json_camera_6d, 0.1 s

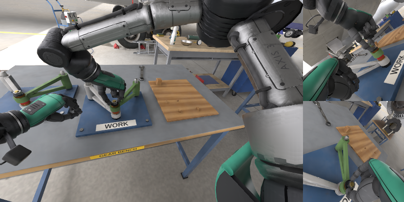R -138 -1 421, -11 77 63, 80 -31 51, 11, tips 16 29 124, 16 65 126, 7 45 62, -11 43 56, -22 42 51. L -266 40 404, 14 28 95, -38 90 -21, 0, tips 15 -41 123, 21 -51 125, 4 -50 125, -12 -51 122, -27 -53 110. Base. Head -31 30. Camera 373, 11 -76 -64
{"right": {"position": [-0.138, -0.001, 0.421], "rotation": [-0.584, -0.563, 0.585, 0.805, -0.306, 0.509], "gripper": 0.011, "thumb": [0.016, 0.029, 0.124], "index": [0.016, 0.065, 0.126], "middle": [0.007, 0.045, 0.062], "ring": [-0.011, 0.043, 0.056], "little": [-0.022, 0.042, 0.051]}, "left": {"position": [-0.266, 0.040, 0.404], "rotation": [0.916, 0.329, -0.229, -0.376, 0.903, -0.209], "gripper": 0.000, "thumb": [0.015, -0.041, 0.123], "index": [0.021, -0.051, 0.125], "middle": [0.004, -0.050, 0.125], "ring": [-0.012, -0.051, 0.122], "little": [-0.027, -0.053, 0.110]}, "base": [0.000, 0.000, 0.000], "head": [-0.543, 0.517]}

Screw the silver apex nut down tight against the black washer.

{"right": {"position": [-0.139, -0.002, 0.421], "rotation": [-0.908, -0.337, 0.250, 0.404, -0.544, 0.735], "gripper": 0.015, "thumb": [0.016, 0.026, 0.124], "index": [0.016, 0.068, 0.125], "middle": [0.007, 0.045, 0.062], "ring": [-0.011, 0.043, 0.056], "little": [-0.022, 0.042, 0.051]}, "left": {"position": [-0.266, 0.040, 0.404], "rotation": [0.916, 0.329, -0.228, -0.377, 0.902, -0.209], "gripper": 0.000, "thumb": [0.015, -0.044, 0.123], "index": [0.021, -0.049, 0.125], "middle": [0.004, -0.050, 0.124], "ring": [-0.012, -0.051, 0.122], "little": [-0.027, -0.053, 0.110]}, "base": [0.000, 0.000, 0.000], "head": [-0.542, 0.517]}
